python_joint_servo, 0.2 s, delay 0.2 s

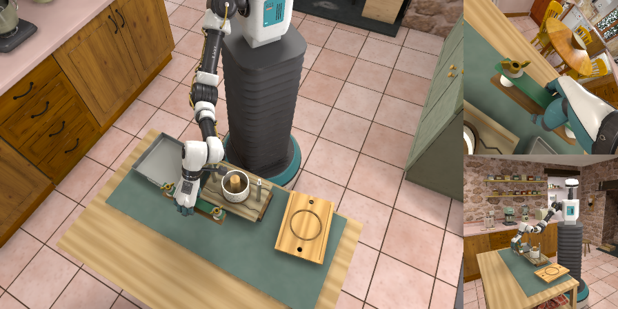R joints 33 30 71 6 -77 31, 544 -531 140, -6 0 -100, 74 -67 -4, 33, tips 15 20 124, 19 69 125, 4 68 125, -13 65 122, -27 63 109. Torso joints 448. Base. Camera 1010 -525 1167, -50 16 -85, 38 92 -5
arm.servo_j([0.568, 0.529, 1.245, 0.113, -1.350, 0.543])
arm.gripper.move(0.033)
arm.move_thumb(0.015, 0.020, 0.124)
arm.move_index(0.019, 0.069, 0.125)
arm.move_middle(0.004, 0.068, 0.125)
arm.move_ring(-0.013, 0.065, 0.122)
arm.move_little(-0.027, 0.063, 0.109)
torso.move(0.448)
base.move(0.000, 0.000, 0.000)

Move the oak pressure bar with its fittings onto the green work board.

arm.servo_j([0.491, 0.644, 1.120, 0.222, -1.175, 0.580])
arm.gripper.move(0.019)
arm.move_thumb(0.016, 0.065, 0.105)
arm.move_index(0.020, 0.042, 0.116)
arm.move_middle(0.005, 0.054, 0.120)
arm.move_ring(-0.012, 0.058, 0.119)
